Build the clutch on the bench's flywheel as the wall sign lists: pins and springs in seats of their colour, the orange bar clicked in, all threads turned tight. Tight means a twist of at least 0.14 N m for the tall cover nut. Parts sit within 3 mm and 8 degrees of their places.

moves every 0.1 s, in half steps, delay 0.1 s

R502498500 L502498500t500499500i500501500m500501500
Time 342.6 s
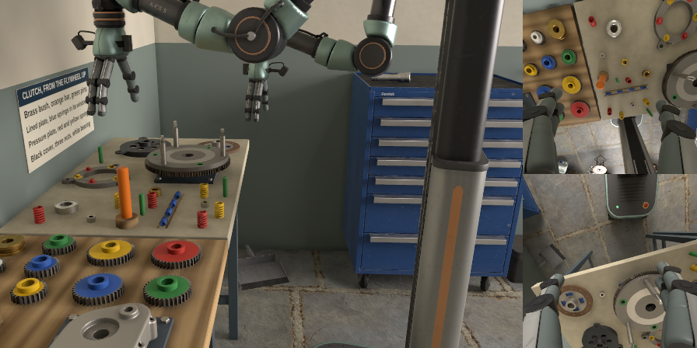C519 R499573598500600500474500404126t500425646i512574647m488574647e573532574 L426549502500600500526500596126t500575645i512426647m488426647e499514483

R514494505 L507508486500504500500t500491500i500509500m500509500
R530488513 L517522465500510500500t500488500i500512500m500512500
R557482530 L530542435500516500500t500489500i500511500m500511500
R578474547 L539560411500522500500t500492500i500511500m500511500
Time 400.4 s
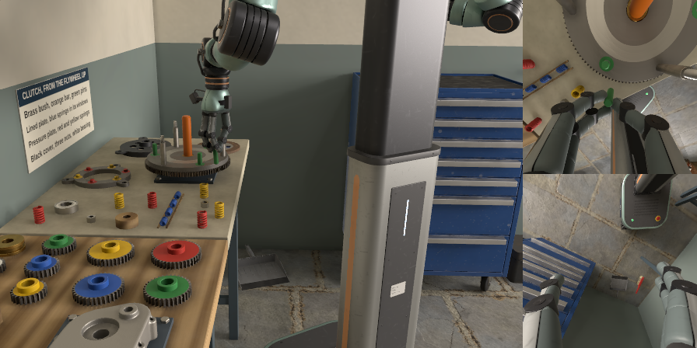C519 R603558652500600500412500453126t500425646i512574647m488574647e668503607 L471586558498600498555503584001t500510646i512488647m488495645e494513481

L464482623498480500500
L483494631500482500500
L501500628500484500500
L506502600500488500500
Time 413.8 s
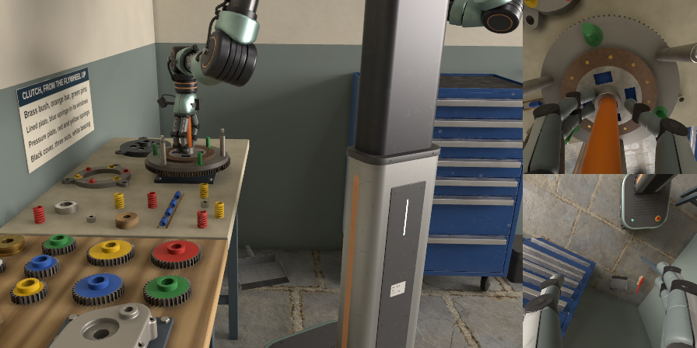C519 R603558652500600500412500453126t500425646i512574647m488574647e668503607 L449594581499600497530503595041t500529645i512471647m488471647e483528511

L502480498
L500462498
L500448498
L500444498
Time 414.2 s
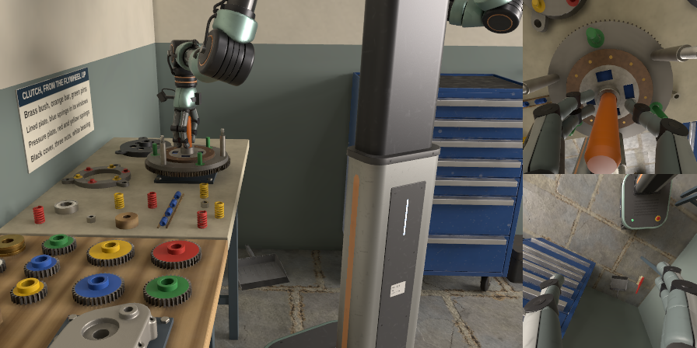C519 R603558652500600500412500453126t500425646i512574647m488574647e668503607 L450589581499600497530503595041t500530645i512471647m488471647e482527510

L500442498
L500440498
L500440500
L502448496t500496500i500505500m500505500
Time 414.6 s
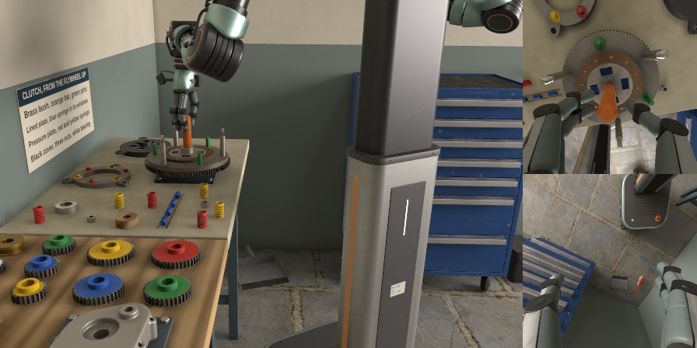C519 R603558652500600500412500453126t500425646i512574647m488574647e668503607 L449577581499600497530503595041t500530645i512471647m488471647e476525507

L512466490
L523488475498502500500t500496500
L530512453t500489497i500509498m500508498
L529532429500504500500t500499500i500501500m500501500
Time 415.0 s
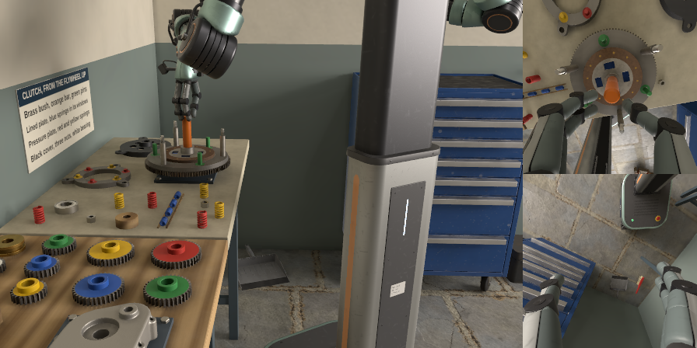C519 R603558652500600500412500453126t500425646i512574647m488574647e668503607 L452571578499600497531504595032t500525645i512476647m488476646e473522505

L514550403t500490497i500509498m500509498
L496558390500504498500t500504502i500497501m500498501
L482566385m500497501
L478574389500502500500t500506502
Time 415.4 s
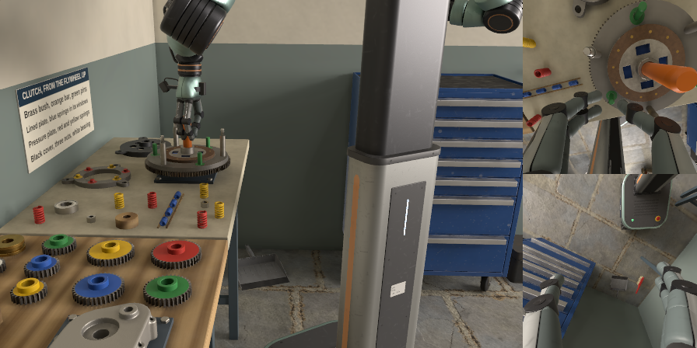C519 R603558652500600500412500453126t500425646i512574647m488574647e668503607 L454582558499600496533504594023t500520644i512480646m488480646e468508486

L474580401502504500500
L475582415
L478572437500504500500
L485552463
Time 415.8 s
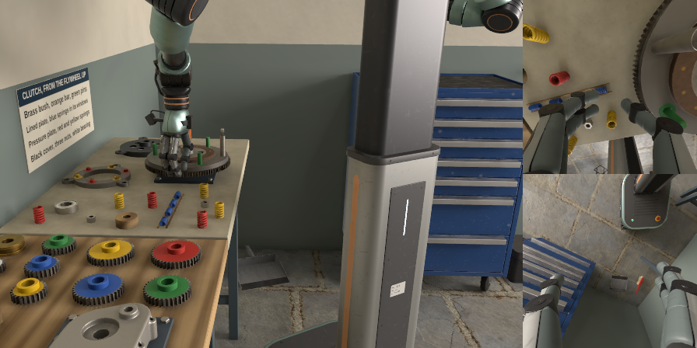C519 R603558652500600500412500453126t500425646i512574647m488574647e668503607 L449599538499600497535503594030t500524646i512477647m488477647e464495477

L491526484
hold
hold
hold
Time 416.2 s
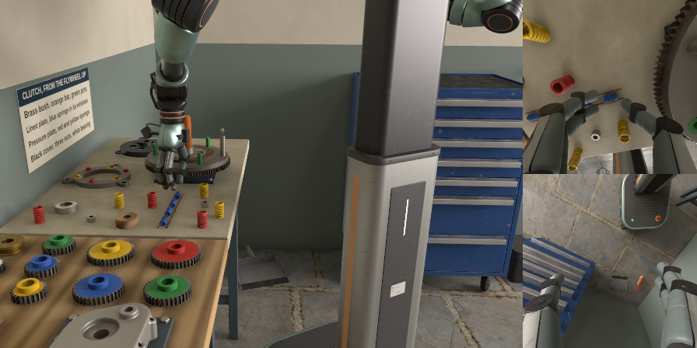C519 R603558652500600500412500453126t500425646i512574647m488574647e668503607 L447604535499600497536503593030t500524646i512477647m488477647e467498477

hold
hold
L500500500
L500500502
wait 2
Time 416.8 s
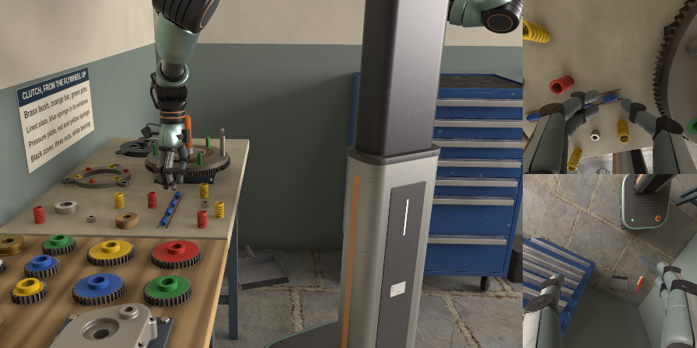C519 R603558652500600500412500453126t500425646i512574647m488574647e668503607 L447604535499600497536503593030t500524646i512477647m488477647e468498477

hold
L500510498500502500500
L500522496502504500500
L500526496
L500522498
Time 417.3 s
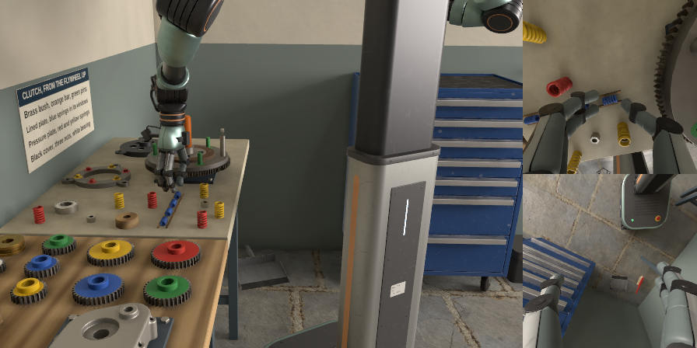C519 R603558652500600500412500453126t500425646i512574647m488574647e668503607 L447606535499600497537503593030t500524646i512477647m488477647e470500477

L502516500
L502510500t500496500i500504500m500504500
Lt500494500
Lt500496499i500503499m500503499
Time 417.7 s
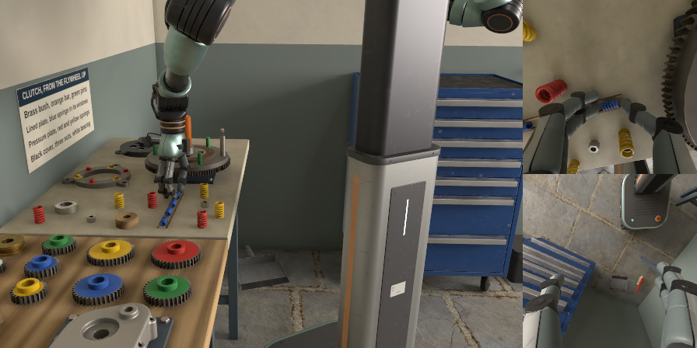C519 R603558652500600500412500453126t500425646i512574647m488574647e668503607 L447610535499600497538503593029t500524646i512477647m488477646e473504478

Lt500493497i500506498m500507498
Lt500492497i500507498m500507498
hold
Lm500506499
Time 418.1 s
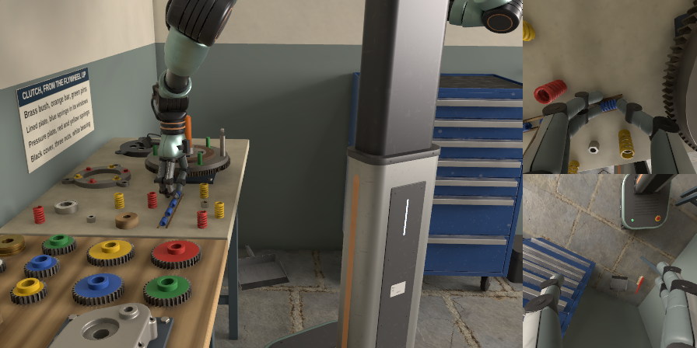C519 R603558652500600500412500453126t500425646i512574647m488574647e668503607 L447610535499600497538503593017t500517644i512484645m488481646e473504479

L500490498i500502500m500507498
L502480502500502500500m500508498
L513462514500510500500
L525446527500522500500i500501500
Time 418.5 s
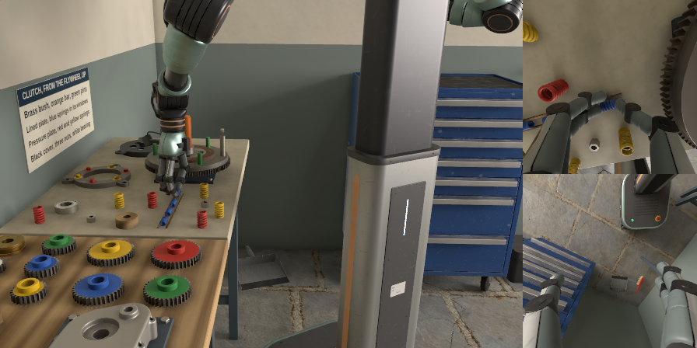C519 R603558652500600500412500453126t500425646i512574647m488574647e668503607 L447608535499600498538503592015t500516644i512487645m488481646e472502478

L540432547500540500500
L552424562500552500500
L555424572500556500500
L549426578500558500500
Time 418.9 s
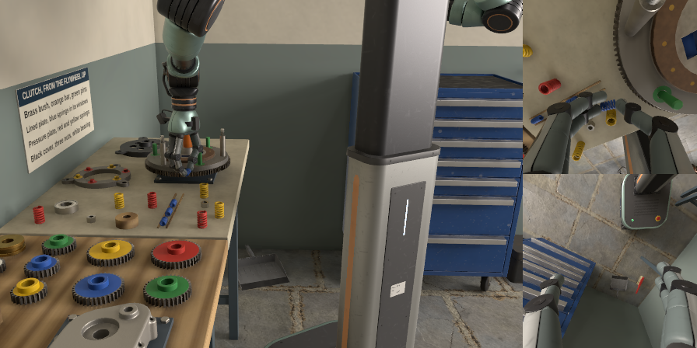C519 R603558652500600500412500453126t500425646i512574647m488574647e668503607 L455596544498600498560503580015t500516644i512488645m488481646e470500477

L539434583500558500500
L531442583500558500500
L523450589500560500500
L517458593500560500500
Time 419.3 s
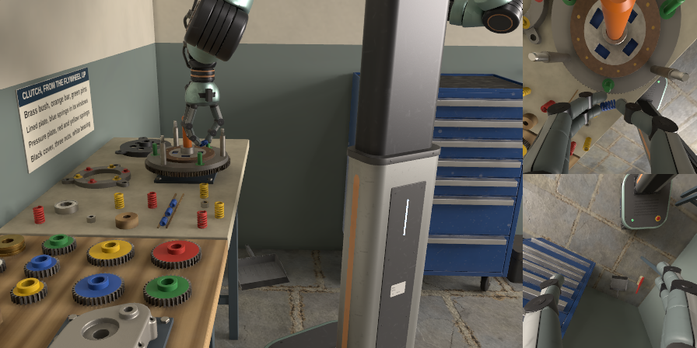C519 R603558652500600500412500453126t500425646i512574647m488574647e668503607 L463582561497600499587503549014t500516644i512488645m488481646e481513485

L511470594500556500500
L505482592500556500500t500495499m500509497
L491504578500554500500
L476522561500550500500
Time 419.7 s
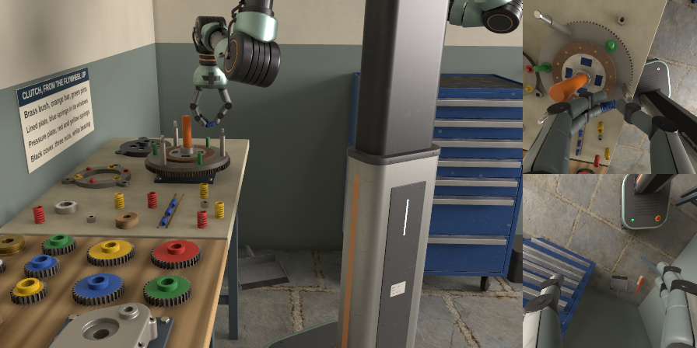C519 R603558652500600500412500453126t500425646i512574647m488574647e668503607 L466575581497600500600503509015t500516644i512488645m488481646e496529508

L451538538500546500500
L435544520500542500500
L432540504500532500500
L448526496502520500500
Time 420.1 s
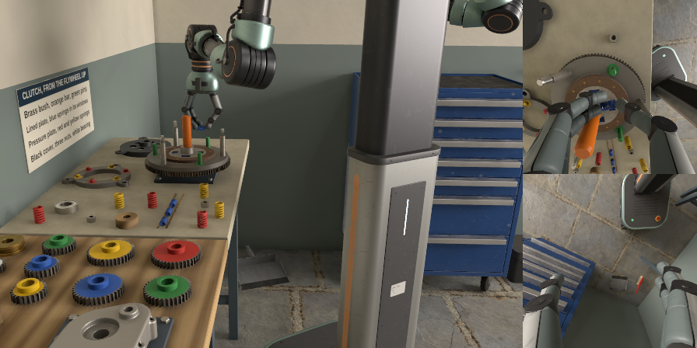C519 R603558653500600500412500453126t500425646i512574647m488574647e668503607 L457582591497600500597503475014t500516645i512488645m488481646e491532518

L470512493502510500500
hold
hold
L502498498500500502500
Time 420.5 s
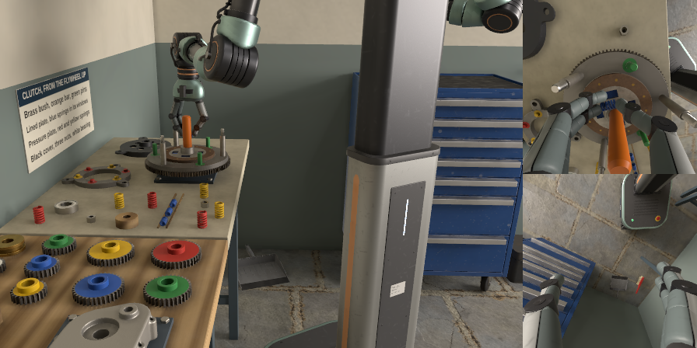C519 R603558652500600500412500453126t500425646i512574647m488574647e668503607 L450586591498600501594502466014t500516645i512488645m488481646e484530517

hold
hold
hold
hold
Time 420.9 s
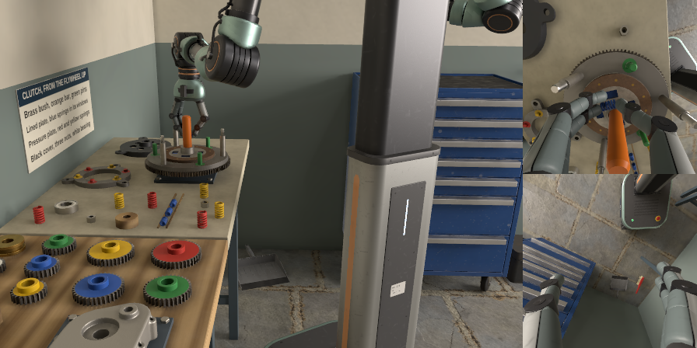C519 R603558652500600500412500453126t500425646i512574647m488574647e668503607 L450586591497600501594503466014t500516645i512488645m488481646e484530518

L502500496
hold
hold
hold
L500510498500502498500
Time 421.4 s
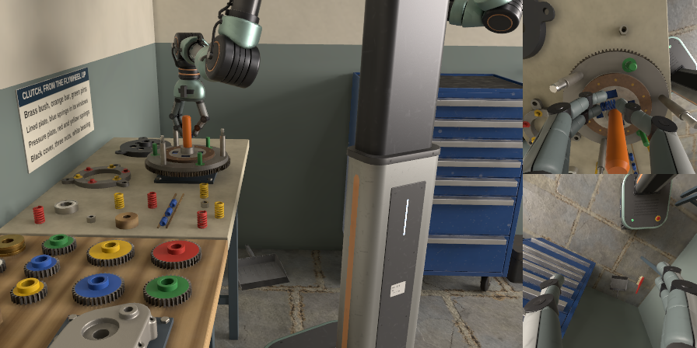C519 R603558652500600500412500453126t500425646i512574647m488574647e668503607 L450586590497600501594503466014t500516645i512488645m488481646e484530517

L502524496500504498500
L502530496500506498500
L502530496
L502526498502504500500
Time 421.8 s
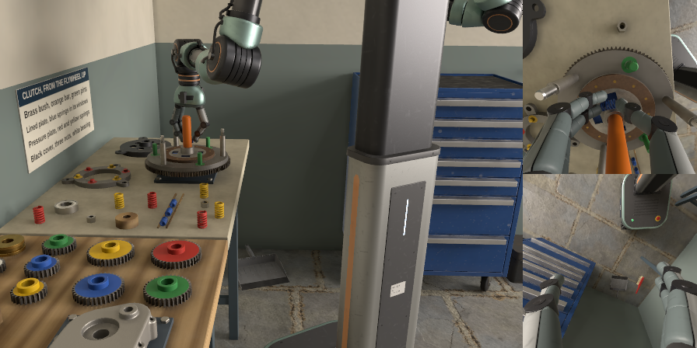C519 R603558652500600500412500453126t500425646i512574647m488574647e668503607 L450591590498600501593502463014t500516645i512488645m488481646e485530518

L502522498
hold
L500502498
hold
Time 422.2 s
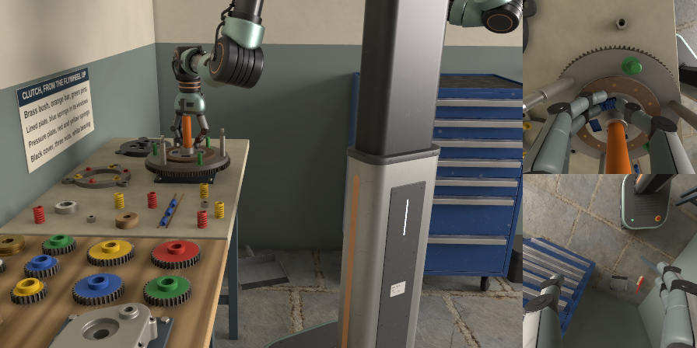C519 R603558652500600500412500453126t500425646i512574647m488574647e668503607 L451595590498600501593502462014t500516645i512488645m488481646e486531518

hold
Lt500497500m500505499
Lt500500499m500501500
Lt500501500i500498500m500498500
Lt500503500i500497500m500497500
Li500496500
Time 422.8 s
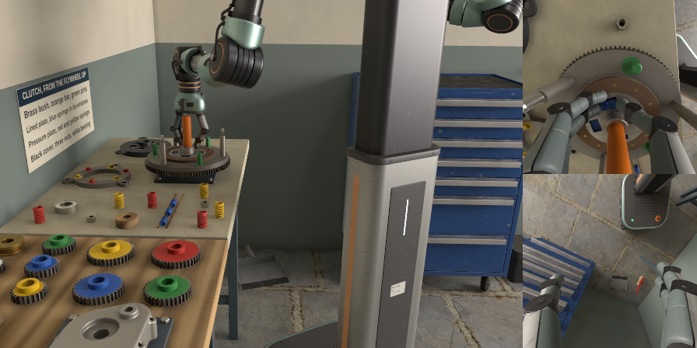C519 R603558652500600500412500453126t500425646i512574647m488574647e668503607 L451595590498600501593502462016t500518645i512488645m488480647e486531518

Lt500502500
Lt500502500i500495501m500501500
Lt500502500i500495501m500501500
L500490498
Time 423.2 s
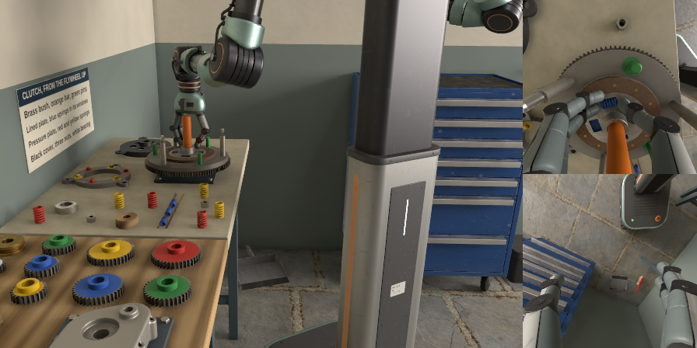C519 R603558652500600500412500453126t500425646i512574647m488574647e668503607 L451595590498600501593502462022t500520645i512483645m488478647e486531518

L500474498t500502500i500497501
L512458494500508500500t500503501i500496501m500498500
L530444489500522500500
L549442478500538500500t500502500m500498500
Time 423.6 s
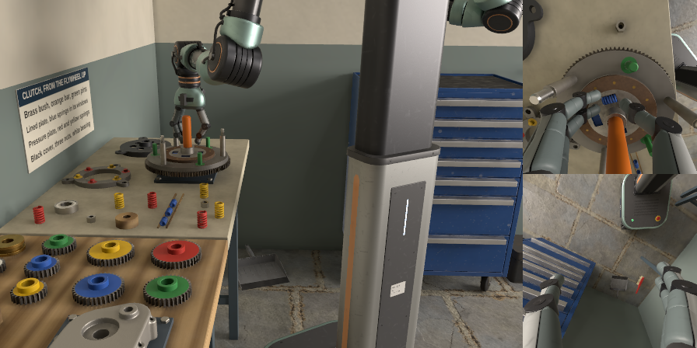C519 R603558652500600500412500453126t500425646i512574647m488574647e668503607 L451590590498600502592502461027t500523645i512479646m488479647e486530517

L563442466500552500500t500501500
L560456448498560500500
L545474428498558500500
L521500407500554500500
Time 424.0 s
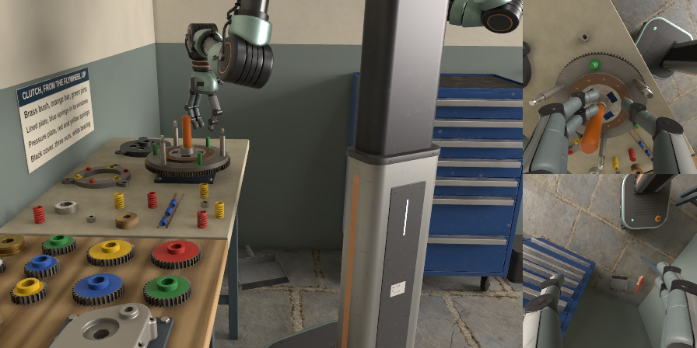C519 R603558652500600500412500453126t500425646i512574647m488574647e668503607 L463579583498600502573503432030t500524646i512477646m488477647e492529509

L498520388500552498500
L482534379500554498500
L470542379500556498500
L464548385500558500500
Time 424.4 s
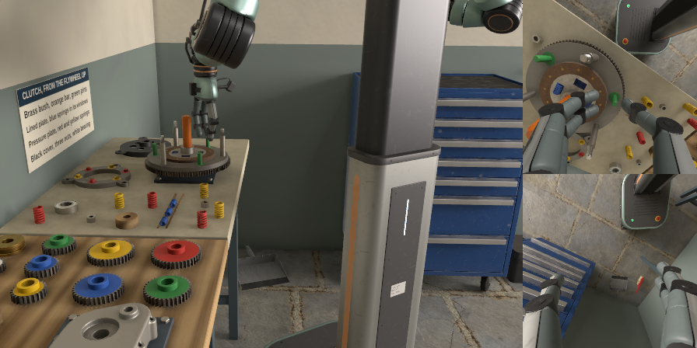C519 R603558652500600500412500453126t500425646i512574647m488574647e668503607 L464582562499600502541502409030t500525646i512477646m488477647e479511483

L460552387500558500500
L460558389502558500500
L460564391502562500500
L465560407502556500500
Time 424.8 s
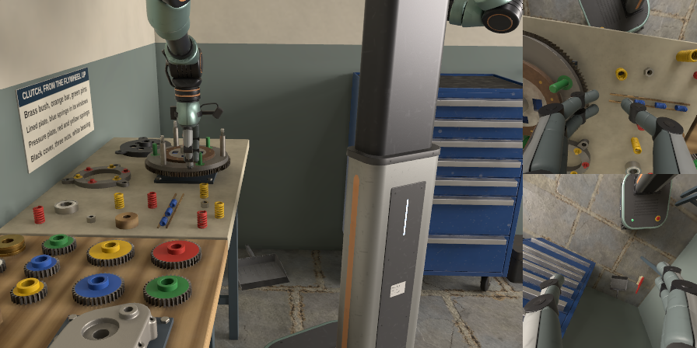C519 R603558652500600500412500453126t500425646i512574647m488574647e668503607 L456593537500600502500502400031t500525646i512477646m488477647e459485474

L473550425500544500500
L484532453500528502500
L495514480500514502500
hold
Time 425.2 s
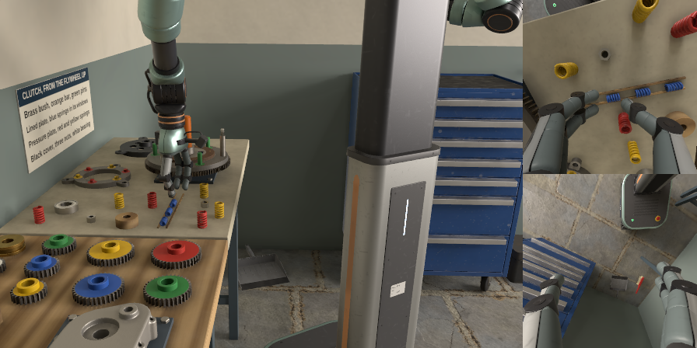C519 R603558652500600500412500453126t500425646i512574647m488574647e668503607 L450604522501600503469503405031t500525646i512477646m488477647e460483472

L500498502
hold
L500504500
L500514500
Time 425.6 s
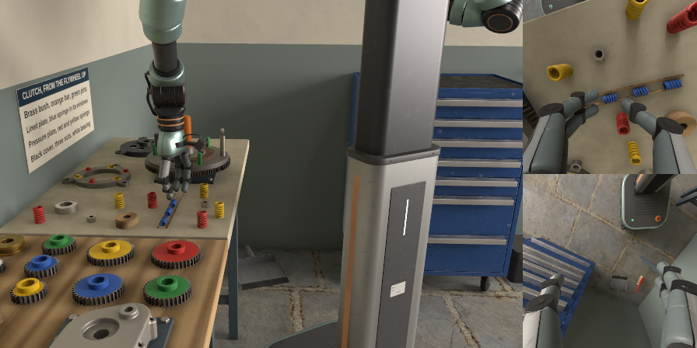C519 R603558652500600500412500453126t500425646i512574647m488574647e668503607 L450604521501600503466503406031t500525646i512477646m488477647e461483472

L500522500500502498500
L500524502
L502520500
L502514500
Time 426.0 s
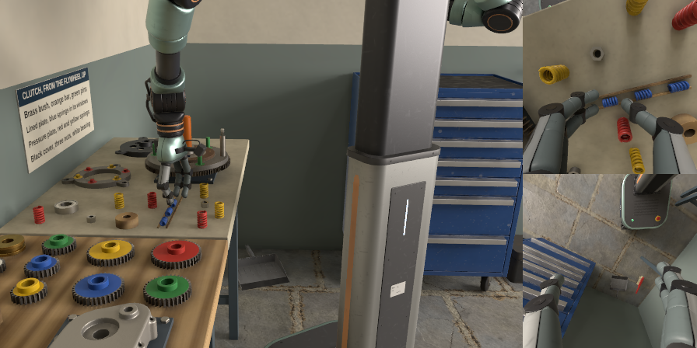C519 R603558652500600500412500453126t500425646i512574647m488574647e668503607 L450608521502600503466503406031t500525646i512477646m488477647e466489472

L500506500t500492500i500507500m500508500
Lt500498500i500501500m500501500
Lt500494498i500503499m500504499
L500502500t500491497i500506498m500506498
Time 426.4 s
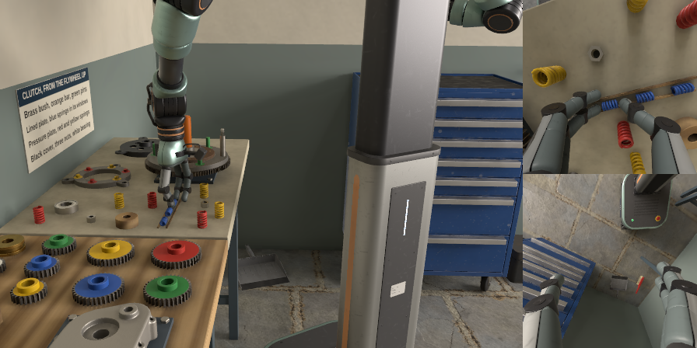C519 R603558652500600500412500453126t500425646i512574647m488574647e668503607 L450610521501600502465503406023t500521646i512480647m488480647e468491472

Lt500498500i500502500m500502500
Lt500503501i500503501m500499500
Li500502501
Li500504500
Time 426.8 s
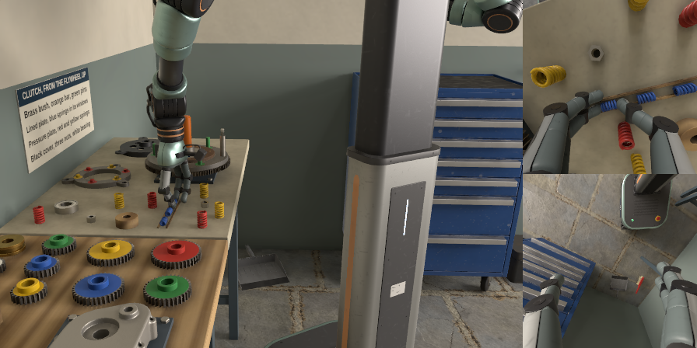C519 R603558652500600500412500453126t500425646i512574647m488574647e668503607 L450610521502600503466503406020t500519645i512483646m488481646e468492472

Lt500498500i500500499m500502500
Lt500494498i500502499m500504499
Lt500496500i500502500m500504500
Lt500501500i500499500m500500501
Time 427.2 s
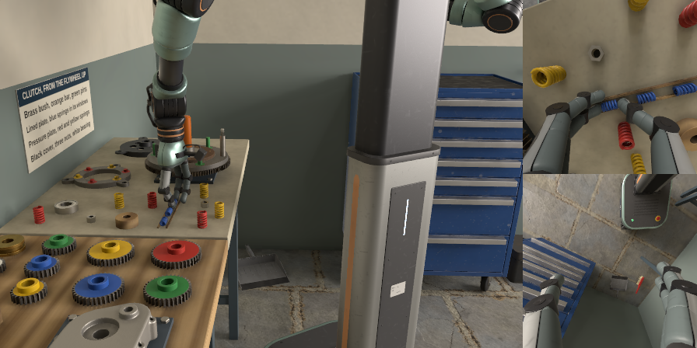C519 R603558652500600500412500453126t500425646i512574647m488574647e668503607 L450610521502600503466503406018t500519645i512485646m488481646e468492472

Lt500498500i500501500m500503499
Lt500494498i500503499m500505498
L500496500t500492498i500504499m500506498
L500488500i500505499m500507498
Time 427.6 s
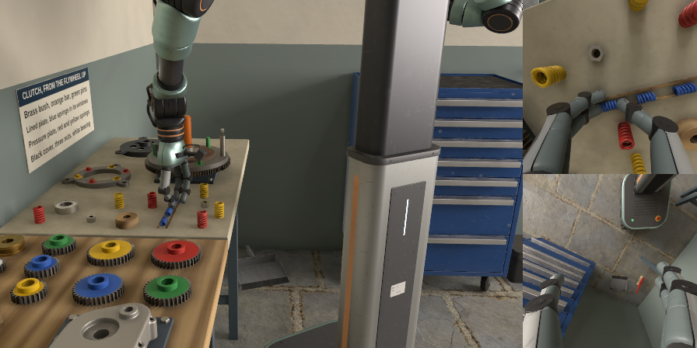C519 R603558652500600500412500453126t500425646i512574647m488574647e668503607 L450610521502600503466503406016t500518645i512487646m488482646e468492472

L502476508m500508498
L505462526t500494498m500509497
L508448552i500502500m500510497
L515438582
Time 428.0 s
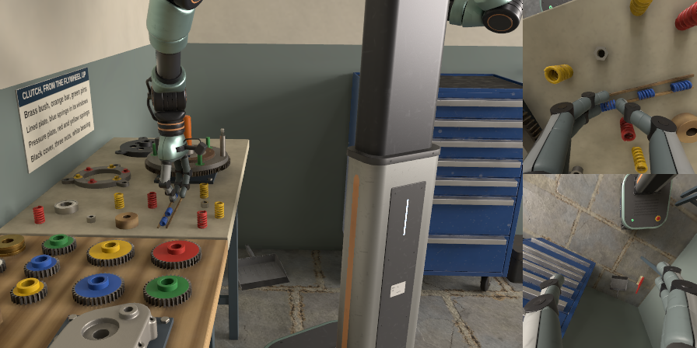C519 R603558652500600500412500453126t500425646i512574647m488574647e668503607 L450606524502600503466503406013t500516645i512491645m488481647e464488472

L518432601
L518430607
L520438607
L522454611
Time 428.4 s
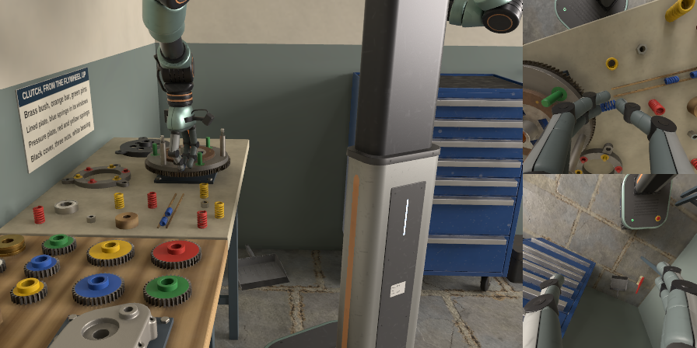C519 R603558652500600500412500453126t500425646i512574647m488574647e668503607 L453592543502600502466503406012t500516645i512493645m488481647e459489476

L522472613
L522486617
L520496609
L515500584
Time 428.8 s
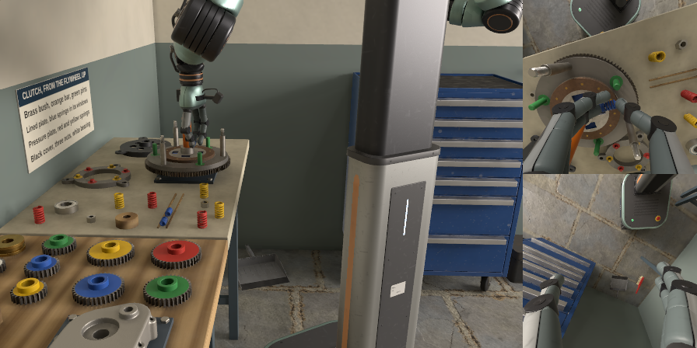C519 R603558652500600500412500453126t500425646i512574647m488574647e668503607 L457586567502600503466503406012t500516645i512493645m488481647e476515489

L508500556
L503500524
hold
L500500494
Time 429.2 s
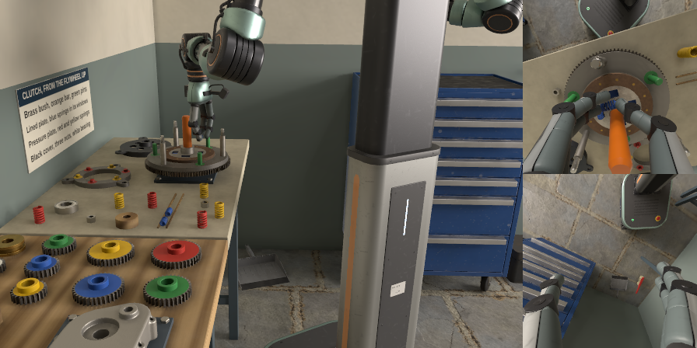C519 R603558653500600500412500453126t500425646i512574647m488574647e668503607 L460586580502600502465503406012t500516645i512493645m488481647e487527504

hold
hold
L500512498
L500524496500502500500
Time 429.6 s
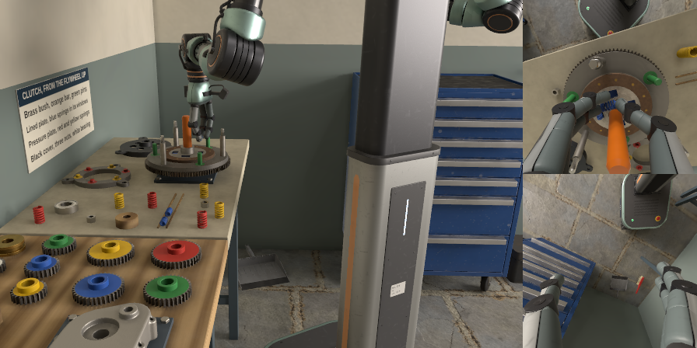C519 R603558652500600500412500453126t500425646i512574647m488574647e668503607 L460586580502600502466503406012t500516645i512493645m488481647e487526504

L500530494500504500500
L500530494
L500526496500502500500
L500522498
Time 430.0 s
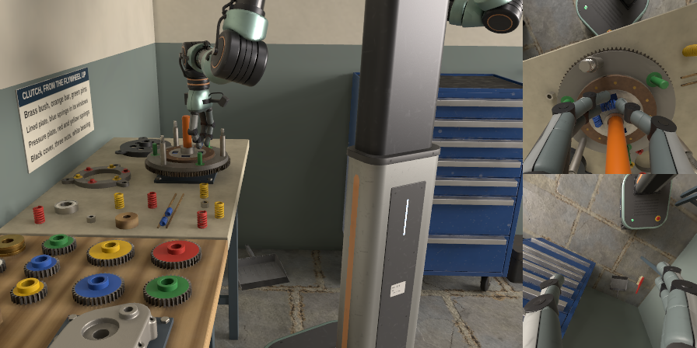C519 R603558652500600500412500453126t500425646i512574647m488574647e668503607 L459592579502600502464503407012t500516645i512493645m488481647e489527505

L500512500
hold
hold
hold
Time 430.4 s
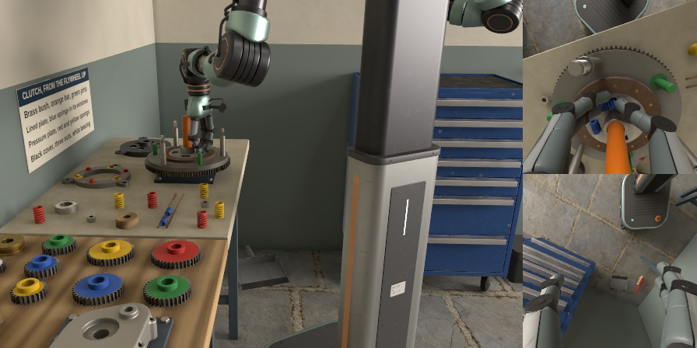C519 R603558652500600500412500453126t500425646i512574647m488574647e668503607 L459595579502600502463503407012t500516645i512493645m488481647e490528505

Lt500497499m500505499
Lt500499500m500501500
Lt500502500i500498500m500499500
Lt500503500i500497500m500497500
Lt500504499i500495500m500496499
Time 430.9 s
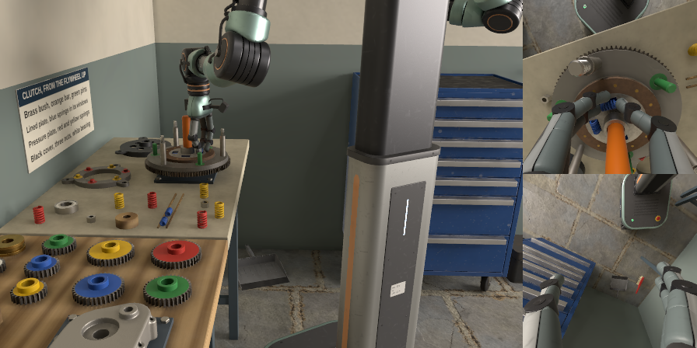C519 R603558652500600500412500453126t500425646i512574647m488574647e668503607 L459595579502600502463503407014t500517645i512492645m488480647e490528505

Lt500503500
Li500491501m500499500
Lt500502500i500491501m500501500
L500490498t500501500i500493501
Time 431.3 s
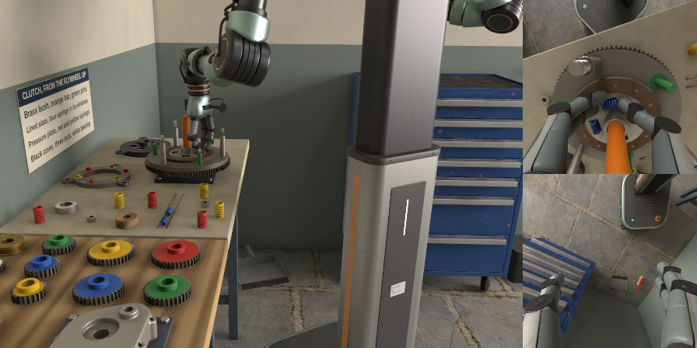C519 R603558652500600500412500453126t500425646i512574647m488574647e668503607 L459595579502600502463503407022t500521645i512487645m488477646e490528505

L500474498i500496501
L498450496498504502500t500503501i500496501m500499500
L494426494498512502500
L488408492498518502500
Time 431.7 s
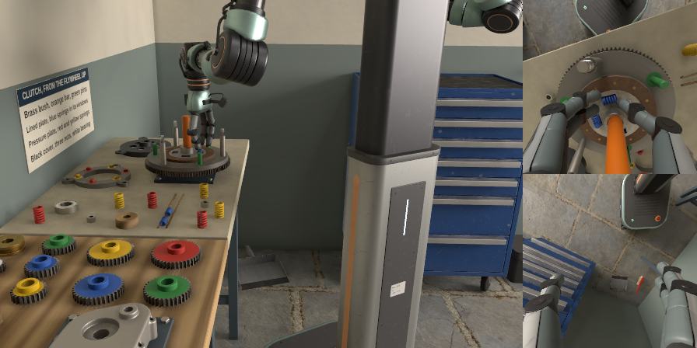C519 R603558652500600500412500453126t500425646i512574647m488574647e668503607 L459589579501600502462502407027t500522645i512479646m488478647e488527504

L484398495498520500500
L482408497498518500500i500499500
L484428501498516502500
L490458500
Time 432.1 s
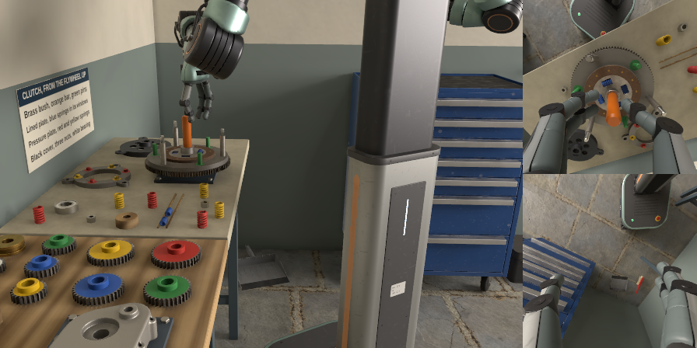C519 R603558652500600500412500453126t500425646i512574647m488574647e668503607 L456570578500600501451501413030t500525646i512477647m488477647e474521501

L496482500500504500500
hold
hold
hold
